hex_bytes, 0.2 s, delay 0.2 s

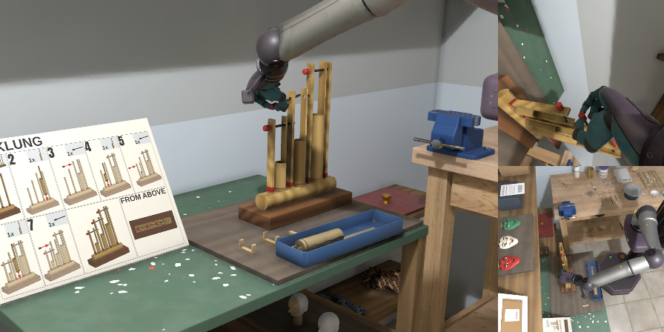R 66 257 1454, 49 71 51, -70 -3 71, 3, tips 18 33 105, 18 58 108, 6 44 71, -10 40 63, -21 39 56. Camera 537, 0 26 97, 100 -1 0

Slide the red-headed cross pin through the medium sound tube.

800800800800800800FEF8008008008008008008018007EA80180C7F6800800800
